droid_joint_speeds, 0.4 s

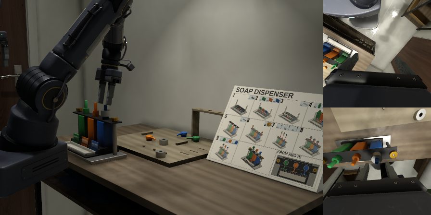R joints 19 28 33 99 -28 73 -125, 422 -188 988, -17 9 -98, -48 -88 0, 47. L joints -25 -8 -8 110 -20 84 20, 311 230 1123, 0 0 -100, 0 100 0, 110. Torso joints 519. Base. Camera -790 -903 1192, 92 37 -16, 37 -93 0

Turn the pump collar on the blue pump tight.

[-0.10, -0.13, -0.05, 0.25, -0.28, -0.32, 0.25, 0.57, 0.00, 0.00, 0.00, 0.00, 0.00, 0.00, 0.00, 0.00, 0.000, 0.000, 0.000, 0.000]
